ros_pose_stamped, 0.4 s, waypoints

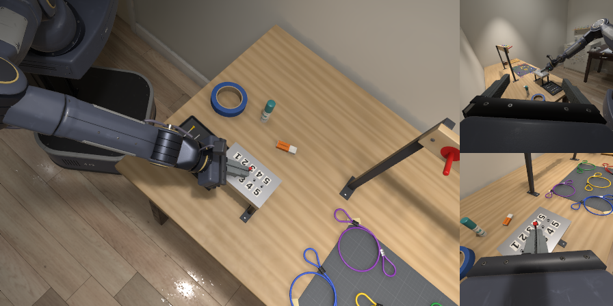R 588 -465 128, 84 6 -54, 7 -100 0, 2. L 404 96 389, 35 -93 -7, -92 -33 -23, 110. Camera 465 -758 899, 10 40 -91, 99 7 14
right_pose: {position: {x: 0.5884, y: -0.4647, z: 0.1284}, orientation: {x: -0.877, y: -0.030, z: -0.479, w: 0.016}}
right_gripper: {position: 0.0024}
left_pose: {position: {x: 0.4037, y: 0.0956, z: 0.3887}, orientation: {x: 0.550, y: -0.483, z: 0.602, w: 0.320}}
left_gripper: {position: 0.1100}

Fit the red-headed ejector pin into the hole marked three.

right_pose: {position: {x: 0.5885, y: -0.4646, z: 0.1285}, orientation: {x: -0.877, y: -0.030, z: -0.479, w: 0.016}}
right_gripper: {position: 0.0203}
left_pose: {position: {x: 0.4037, y: 0.0956, z: 0.3887}, orientation: {x: 0.549, y: -0.483, z: 0.602, w: 0.320}}
